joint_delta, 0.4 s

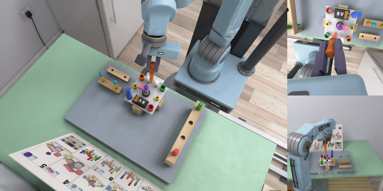R joints 11 -8 -17 107 -9 79 105, 394 -136 274, 33 11 -94, 35 -94 1, 13. Torso joints 352. Camera 713 26 852, -35 -20 -91, -51 86 1

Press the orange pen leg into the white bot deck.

R540516427541535477378487
